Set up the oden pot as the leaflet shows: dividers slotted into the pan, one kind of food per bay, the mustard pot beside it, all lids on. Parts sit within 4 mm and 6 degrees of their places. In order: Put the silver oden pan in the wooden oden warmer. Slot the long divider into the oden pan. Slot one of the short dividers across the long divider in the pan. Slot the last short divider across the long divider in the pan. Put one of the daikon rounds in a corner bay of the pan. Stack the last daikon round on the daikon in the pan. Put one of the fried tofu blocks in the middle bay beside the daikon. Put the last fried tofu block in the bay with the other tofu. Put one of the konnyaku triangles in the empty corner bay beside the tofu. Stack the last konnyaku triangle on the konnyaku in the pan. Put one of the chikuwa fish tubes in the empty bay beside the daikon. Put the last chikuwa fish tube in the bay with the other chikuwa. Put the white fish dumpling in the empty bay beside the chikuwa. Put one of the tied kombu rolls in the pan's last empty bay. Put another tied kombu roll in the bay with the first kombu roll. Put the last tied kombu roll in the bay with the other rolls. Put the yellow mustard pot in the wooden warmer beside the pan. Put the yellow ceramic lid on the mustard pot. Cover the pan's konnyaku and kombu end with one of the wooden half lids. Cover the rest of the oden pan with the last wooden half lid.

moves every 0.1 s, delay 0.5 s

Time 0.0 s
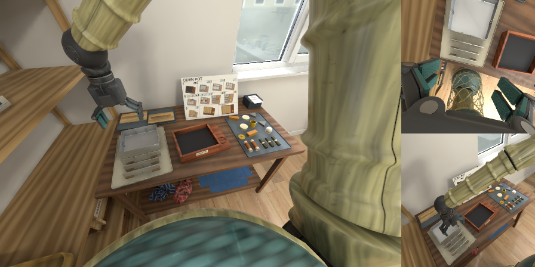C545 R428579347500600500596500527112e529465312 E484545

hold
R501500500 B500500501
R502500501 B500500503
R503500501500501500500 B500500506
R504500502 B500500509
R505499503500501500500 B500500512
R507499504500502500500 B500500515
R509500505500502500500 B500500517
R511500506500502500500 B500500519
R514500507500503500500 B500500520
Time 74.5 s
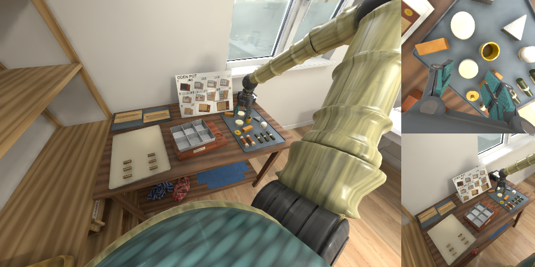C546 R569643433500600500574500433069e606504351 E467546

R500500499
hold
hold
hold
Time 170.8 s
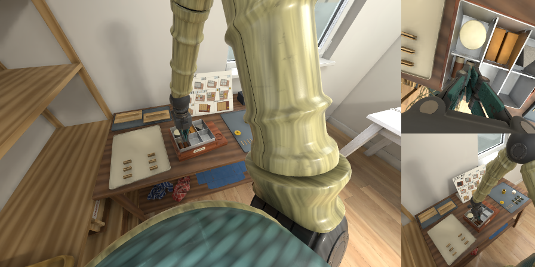C546 R476635377499600500591501541004e506470330 E467546

R501522499
R500515501
R500506500
hold
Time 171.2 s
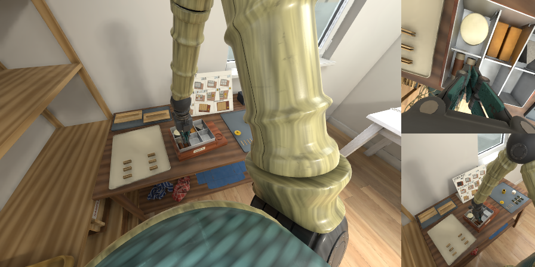C546 R477636374499600500591501541004e506470329 E467546

R499501500
R499501502
R498501503
R498500503
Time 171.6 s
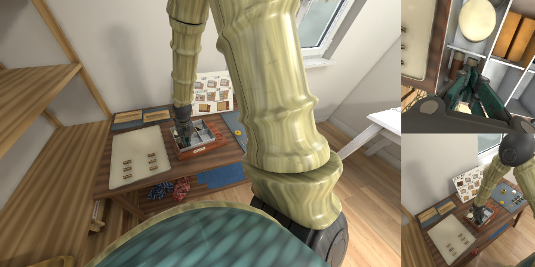C546 R478644373499600500591501541004e502474334 E467546

hold
hold
R500497500
R500490500
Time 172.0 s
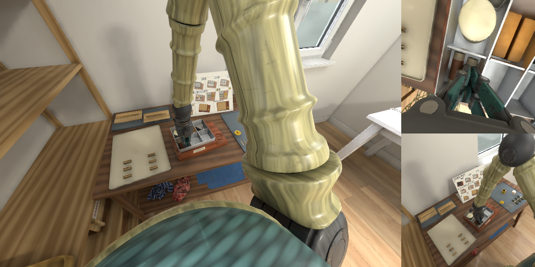C546 R478644374499600500591500541004e502475335 E467546

R500485499
R500483499
R500484500
R500488500
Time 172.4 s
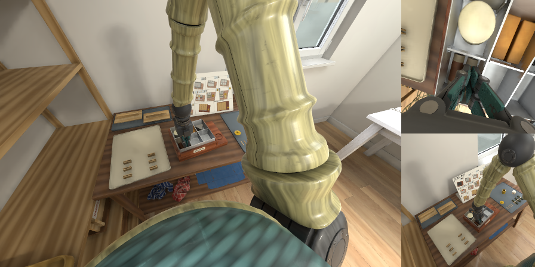C546 R477644374499600500591501541004e502475335 E467546

R500492500
hold
hold
hold
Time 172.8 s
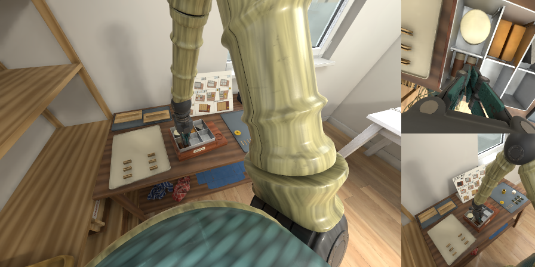C546 R477637374499600501591501541004e504471331 E467546

hold
hold
R500499500
hold
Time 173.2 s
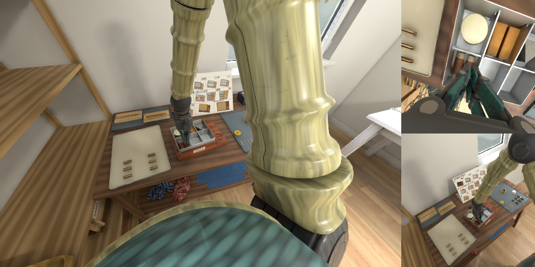C546 R477635374499600500591501541004e506469328 E467546

hold
R500500500
hold
R501499500500500500540
R503492501500500500540
R507486502500500500540
R520487507500502500534
R533492513500505500500
R543496518500508500500
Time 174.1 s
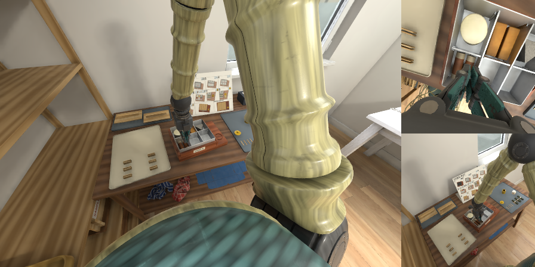C546 R477635374499600500591500541004e506469328 E467546

R548499520500511500500
R549500519500513500500
R550500519500514499500
R550501520500515499500
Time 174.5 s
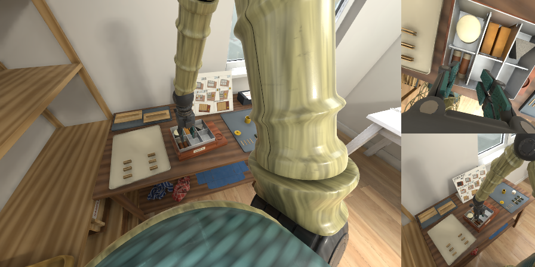C546 R482630376499600500592500539054e511466327 E467546

R550501520500515499500
R550500520501514499500
R550500520501514499500
R549500520500514499500
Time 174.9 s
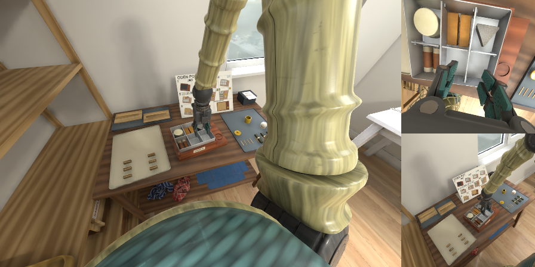C546 R503629384498600500597502524054e524466330 E467546

R549500519500514499500
R550500520501515499500
R550500520501515499500
R549500520500514499500
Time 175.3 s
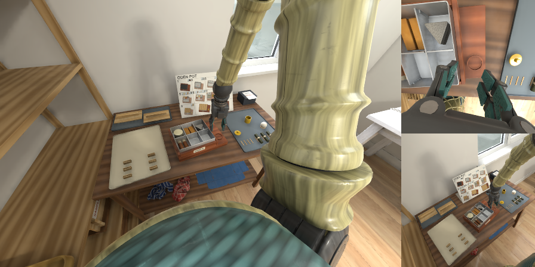C546 R525630393499600500600501503054e536467334 E467546

R549500520500514499500
R550500520500514499500e521510510
R550500519500514499500e522511510
R550500519500514499500
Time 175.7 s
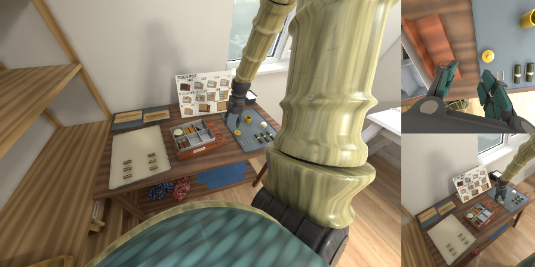C546 R548630401499600500598501480054e547469338 E467546

R549500520501514499500
R548500520501513499500
R548501519500512499500
R545505517500509499500
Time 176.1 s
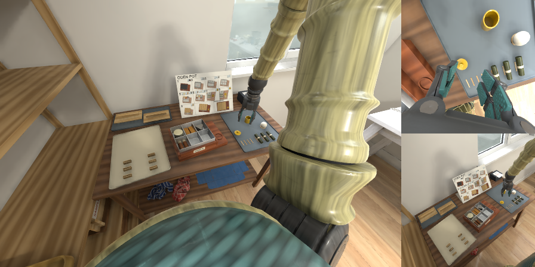C546 R570630410499600500591501460054e557473342 E467546

R538509515501505499500
R524512509501502499500
R511513503
R502508501
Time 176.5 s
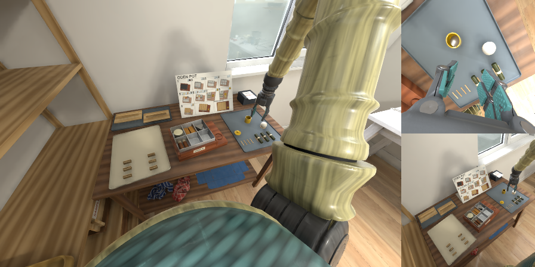C546 R592630418500600500581501441054e566479347 E467546

hold
hold
hold
hold
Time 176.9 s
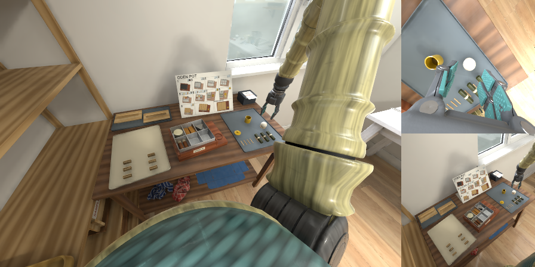C546 R608633424500600500575500434054e574486352 E467546

hold
R500507499
R499515498500501501500
R499524498
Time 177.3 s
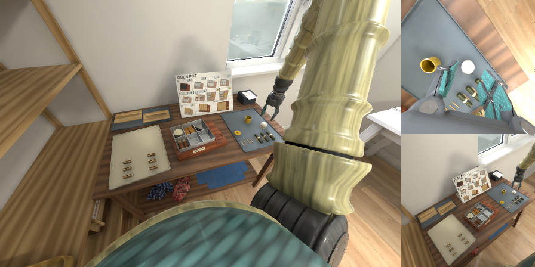C546 R610636425500600500575500434054e575488353 E467546

R500530499
R499528500
R499522499500500500500
R500515499
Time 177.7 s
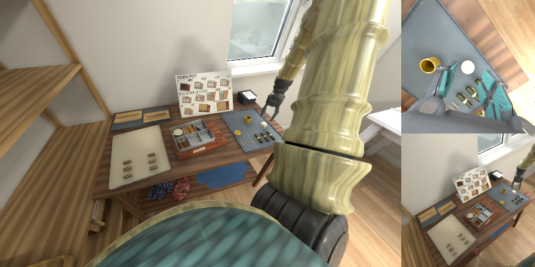C546 R610637425501600501575500434054e575488354 E467546

R499509499
R499504500
hold
hold
